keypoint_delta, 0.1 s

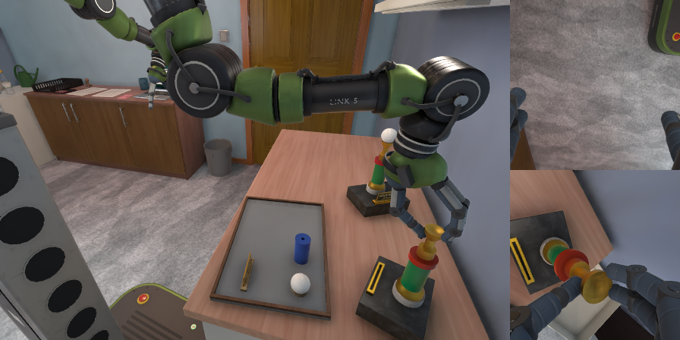R 298 317 329, 36 86 -35, 63 -50 -59, 21, tips 0 -19 145, 12 19 146, -12 19 146. L -427 313 1174, 0 100 0, -44 0 -90, 126, tips 0 75 145, 12 -74 147, -12 -74 147. Base. Camera 535, -1 50 86, 100 2 0

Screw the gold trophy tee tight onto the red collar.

R531499517460493464419508469t500516494i500491497m500489496 L500500500500500500500500500 B500500500
